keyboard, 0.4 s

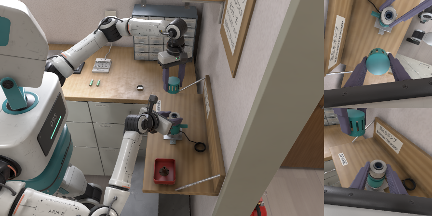R 70 759 738, 53 54 66, 78 0 -63, 45. L 66 694 865, 0 100 0, -90 0 -44, 57. Base. Camera 860, 2 69 72, 100 -3 0

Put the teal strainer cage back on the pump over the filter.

R> a3 r3 s4 z23 L> s8 x10
